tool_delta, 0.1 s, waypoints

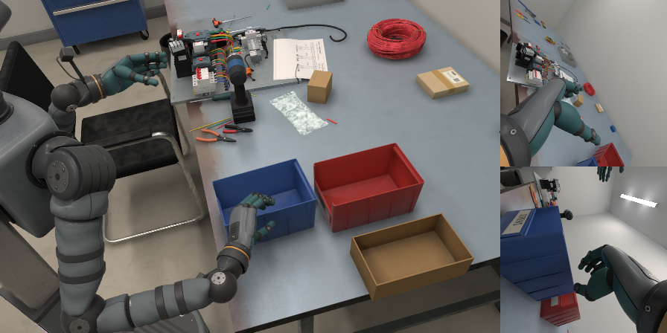R -42 759 554, 67 48 57, -29 -54 79, 31, tips 15 23 124, 23 67 125, 3 71 125, -13 68 121, -28 69 109. L -284 528 844, 99 12 -1, -1 -3 -100, 96, tips 15 12 123, 21 -106 124, 4 -106 125, -13 -107 122, -28 -104 102. Camera 906, -8 73 68, 99 11 0

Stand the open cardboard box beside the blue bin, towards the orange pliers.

R483465506500491525509t500496500i498507500m500503500r500507500l500508500 L499499500
